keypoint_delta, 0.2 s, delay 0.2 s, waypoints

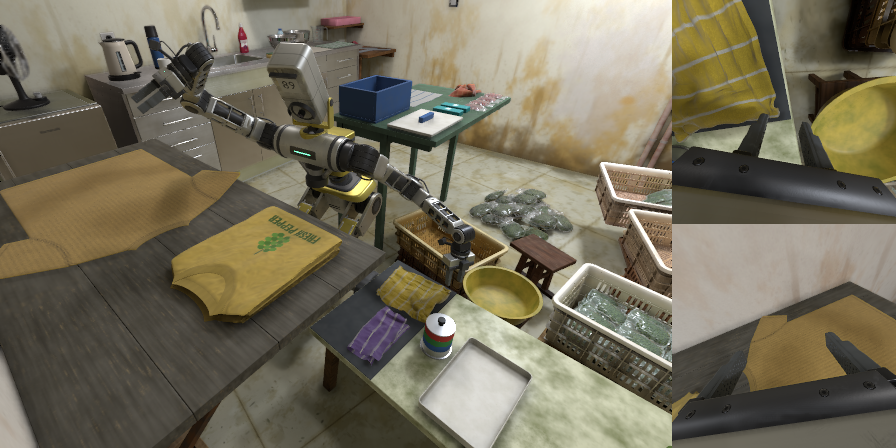R -544 253 978, -75 46 -47, -54 -1 84, 110. L 437 941 983, -1 100 -7, 94 4 35, 44. Base. Camera 1003, -1 56 83, 100 2 0

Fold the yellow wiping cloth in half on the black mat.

R500500500 L502496504489498440472494511 B500500500
